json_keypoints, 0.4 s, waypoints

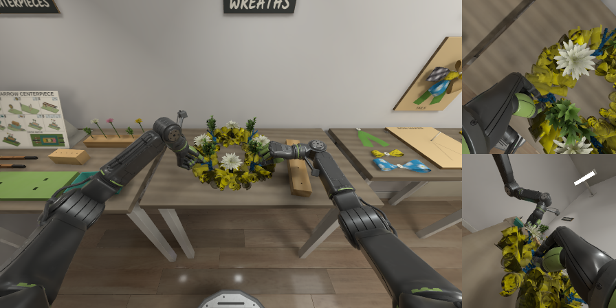R 572 -121 89, 13 70 -70, -12 71 69, 0, tips 15 37 124, 17 51 126, 6 43 74, -10 40 66, -22 39 59. L 577 122 89, 11 -72 -69, -32 -68 66, 0, tips 15 -38 124, 16 -56 126, 7 -44 74, -10 -40 66, -22 -39 59. Base. Camera 109 0 543, 75 0 -66, 0 -100 0
{"right": {"points": [556.0, -205.4, 172.6, 573.0, -128.1, 81.8, 570.7, -113.9, 95.7], "thumb": [15.4, 37.4, 124.3], "index": [17.0, 51.4, 125.6], "middle": [5.8, 43.5, 74.0], "ring": [-9.8, 40.1, 65.6], "little": [-21.5, 38.8, 59.5]}, "left": {"points": [564.5, 207.9, 171.7, 574.0, 115.0, 95.7, 580.5, 128.6, 82.5], "thumb": [15.0, -38.3, 124.3], "index": [16.0, -56.0, 125.8], "middle": [6.7, -43.7, 73.9], "ring": [-10.1, -40.3, 66.1], "little": [-21.8, -39.0, 59.1]}, "base": [0.0, 0.0, 0.000]}

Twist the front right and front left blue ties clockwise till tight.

{"right": {"points": [555.8, -205.8, 171.6, 565.8, -126.6, 81.4, 577.0, -116.0, 94.1], "thumb": [15.4, 44.4, 123.4], "index": [17.5, 47.1, 124.4], "middle": [6.5, 43.4, 68.7], "ring": [-9.8, 40.2, 61.4], "little": [-21.1, 39.4, 55.3]}, "left": {"points": [565.5, 208.0, 171.5, 569.7, 118.2, 91.5, 587.3, 126.0, 86.1], "thumb": [15.9, -44.3, 122.6], "index": [17.2, -48.9, 124.0], "middle": [6.6, -43.7, 73.6], "ring": [-10.1, -40.4, 65.8], "little": [-20.8, -39.0, 58.1]}}
